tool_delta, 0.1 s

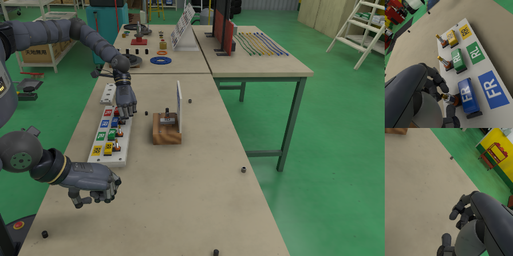R -196 497 473, 6 100 2, 87 -6 48, 15, tips 17 26 106, 17 68 108, 7 44 74, -10 40 66, -21 39 59. L -252 583 987, 1 100 -4, -27 5 96, 12, tips 17 -28 107, 18 -65 108, 6 -44 73, -10 -41 63, -22 -40 57. Base. Camera 621, 2 52 85, 100 -3 0

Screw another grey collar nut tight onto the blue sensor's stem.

R500500501500500500499t500499501i500500500m500500500r500500500l500500500 L500500499501499471499t500500500i500499500m500500500r500500502l500500501 B500500500
